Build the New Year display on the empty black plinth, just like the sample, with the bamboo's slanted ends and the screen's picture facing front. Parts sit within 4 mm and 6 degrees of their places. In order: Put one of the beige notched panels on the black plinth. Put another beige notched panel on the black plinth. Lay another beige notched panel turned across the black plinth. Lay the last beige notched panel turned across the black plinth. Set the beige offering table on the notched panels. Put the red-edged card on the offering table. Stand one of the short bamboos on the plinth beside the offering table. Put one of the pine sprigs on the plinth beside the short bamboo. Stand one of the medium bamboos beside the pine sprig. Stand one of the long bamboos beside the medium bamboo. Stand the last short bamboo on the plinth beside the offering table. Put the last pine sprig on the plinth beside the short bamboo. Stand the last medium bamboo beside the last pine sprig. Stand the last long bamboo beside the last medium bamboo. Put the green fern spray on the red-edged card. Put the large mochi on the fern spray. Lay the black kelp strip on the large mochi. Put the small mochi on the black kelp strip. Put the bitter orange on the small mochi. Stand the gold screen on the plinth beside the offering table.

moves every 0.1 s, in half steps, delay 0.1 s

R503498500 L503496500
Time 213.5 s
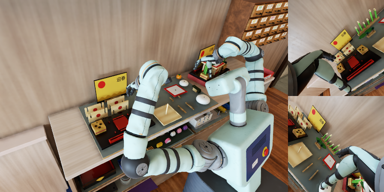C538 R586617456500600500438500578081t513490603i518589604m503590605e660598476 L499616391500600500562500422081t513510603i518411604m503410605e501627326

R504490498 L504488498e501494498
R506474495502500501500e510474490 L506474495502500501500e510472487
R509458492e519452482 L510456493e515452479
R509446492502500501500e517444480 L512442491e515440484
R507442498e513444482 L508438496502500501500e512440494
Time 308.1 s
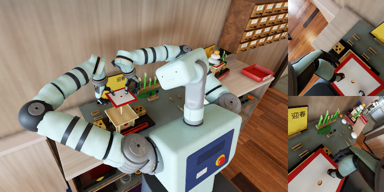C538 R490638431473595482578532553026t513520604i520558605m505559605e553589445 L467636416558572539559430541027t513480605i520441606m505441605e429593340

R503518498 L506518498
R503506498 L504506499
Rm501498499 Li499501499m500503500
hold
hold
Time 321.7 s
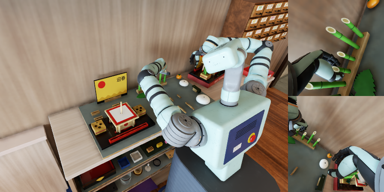C538 R589631506500600500471500596026t513520604i520558605m505559605e671589478 L522673516480598496520500402018t513476604i520445605m505446605e510613426

Lt500496500i500505500m500505500
Lt500496500i500505500m500505500
Lt500501500i500506500m500500499
Li500506500
Lt500496499i499502499m500503499
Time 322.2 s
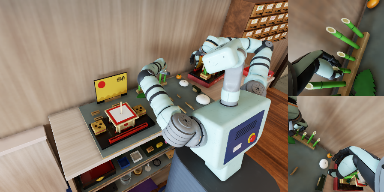C538 R589631506500600500471500596026t513520604i520558605m505559605e671589478 L522673516480598496520500402009t513473605i520452606m505451606e510613426

Lt501490498i499502499m500505499
L501494497t501489497
L501482497t501489497i499502499m500505498
L499470496m500506498
L499466496i499503498m499507497
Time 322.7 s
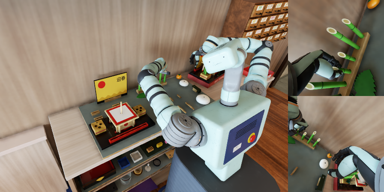C538 R589631506500600500471500596026t513520604i520558605m505559605e671589478 L522672517480598496520500402007t513471605i520454606m506450606e510612426

L499468496
L499480496t500490497
hold
Lt500489497m500507497
hold
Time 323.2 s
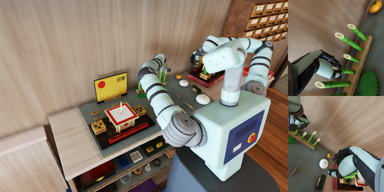C538 R589631506500600500471500596026t513520604i520558605m505559605e671589478 L522667516480598496520500402006t513471605i520454605m505451606e510609426

hold
L499472496t500489496m500508496
L499444496
L501414497i499503499
L498390494500498500500t500488496
L492378484500490500500
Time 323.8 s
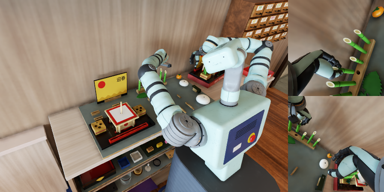C538 R589631506500600500471500596026t513520604i520558605m505559605e671589478 L522656517480598496520500402006t513471605i520454605m505451606e511603425

L481382469500478500500i500504499m500509496
L461410439500460500500
L439444411498446501500
L431472397498434501500e467454455
L429492396498424501500e473468460
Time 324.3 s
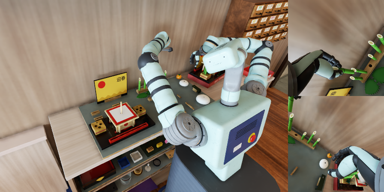C538 R589631506500600500471500596026t513520604i520558605m505559605e671589478 L513630504482598491547501412006t513471605i520455605m506451606e508585415

L434504402497420499500
L439510411497420499500
L443510416496420501500
L444512414496420501500i499502499m498510495
L446512416497422502500
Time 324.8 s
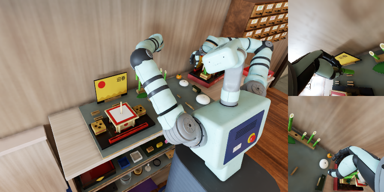C538 R589631506500600500471500596026t513520604i520558605m505559605e671589478 L495631479494598481594500466006t513471605i520455605m506451606e503578406

L445512419497422502500
L445512419497420499500
L445512419497420499500
L445512419498422501500
L446512416498422501500
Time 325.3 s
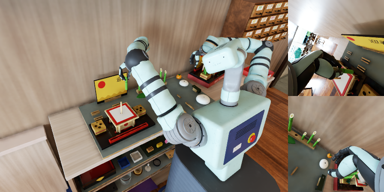C538 R589631506500600500471500596026t513520604i520558605m505559605e671589478 L481634457509598481592499540005t513471605i520454605m504451605e498577401

L443512413497420499500
L441516409497420499500t499488496e455522465
L438522404497422499500e448528455
L436528398497422499500e447530447
L435544397497428499500e447538439
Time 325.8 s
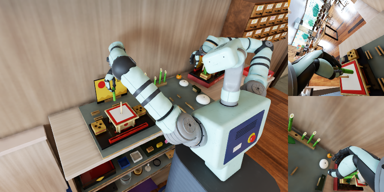C538 R589631506500600500471500596026t513520604i520558605m505559605e671589478 L465639435521597492540499592005t513471605i520454605m504451605e486580390

L439556403497436499500e449548438
L457568425497452499500
L473570453498468501500
L489556476500482500500t498488496i500502500
L500536493500492500500
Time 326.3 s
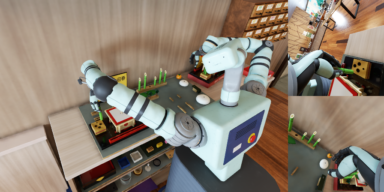C538 R588631505501600500471500596026t513520604i520558605m505559605e671589478 L450655414523597503488500599005t513471605i520454605m504451605e472593374

L503518498
hold
L502498499
L502498499
hold
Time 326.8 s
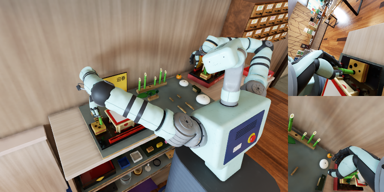C538 R588631505500600500471500596026t513520604i520558605m505559605e671589478 L450661413523597503484500599005t513471605i520455605m504451605e471596374

hold
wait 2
L504496499
hold
L503496501
hold
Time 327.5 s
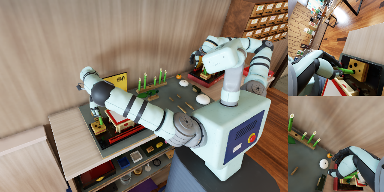C538 R588631505500600500471500596026t513520604i520558605m505559605e671589478 L450661413523597503484500599005t513471604i520455605m504451605e471596374

hold
L503498498
L503498498501500502500
L502496499502502506500t497488496i499501499
L502496499500504507500
L503496498500504507500
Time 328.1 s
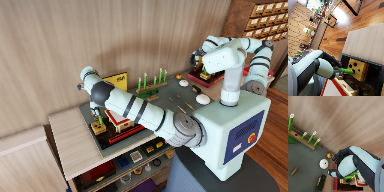C538 R588631505501600500471500596026t513520604i520558605m505559605e671589478 L450661414521598504485500599005t513471604i520455605m504451605e471596373

L503498498499504506500
L502498499
L502498499499502503500
hold
hold
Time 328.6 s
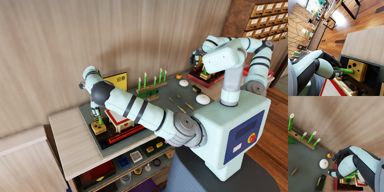C538 R588631506500600500471500596026t513520604i520558605m505559605e671589478 L450661414517599503488500599005t512471605i520455605m504451605e471596373

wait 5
L501498497
L501502497
L502504499
L502506499500498500500
L501506497
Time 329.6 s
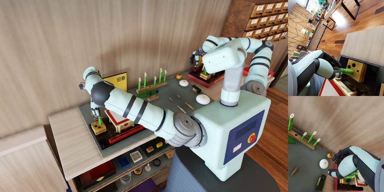C538 R588631505500600500471500596026t513520604i520558605m505559605e671589478 L450662414517599503488499599005t512471605i520455605m504451605e470596373

L501506497502498499500
L502508499502496499500
L502508499
L503492498500502500500
hold
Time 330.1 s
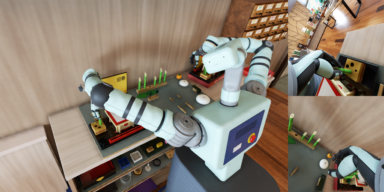C538 R588631505500600500471500596026t513520604i520558605m505559605e671589478 L450665414517598503485499599005t512471605i520455605m504451605e470598373

hold
hold
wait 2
L502496499500498500500
L501496497500496500500
L501500497500496500500
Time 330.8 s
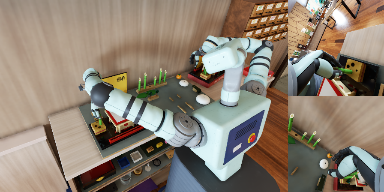C538 R588631505501600500471500596026t513520604i520558605m505559605e671589478 L450664414518598503486499599005t512471605i520455605m504451605e470597373

L501502497
L502504499500498500500
L502506499
L502506499500498500500
L502506499
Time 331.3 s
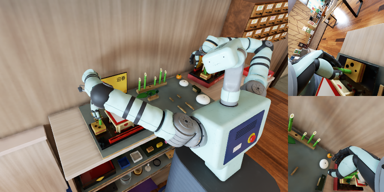C538 R588631505500600500471500596026t513520604i520558605m505559605e671589478 L450665413518598503484499599005t512471605i520455605m504451605e470598373

L502506499500498500500
L502506496
L502506496
L502506499
L502506499
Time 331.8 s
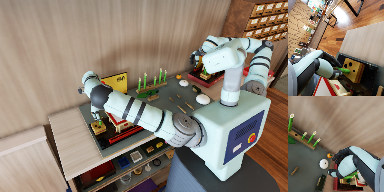C538 R588631505500600500471500596026t513520604i520558605m505559605e671589478 L450668413518598504482500598005t512471605i520455605m504451605e469600373

L502506499t499488496
L502504499
hold
L503498498
hold
